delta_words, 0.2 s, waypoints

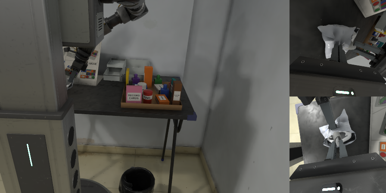R -372 393 1055, -46 89 -5, -10 0 100, 11. L -440 415 1042, 63 78 6, 77 -63 8, 2. Base. Camera 1193, 2 41 91, 100 -6 0

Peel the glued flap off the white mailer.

R right 11 up 18 away 2 tipaway 1 tipright 3 close 3 L left 5 down 3 near 2 tipleft 1 open 1 B500500500
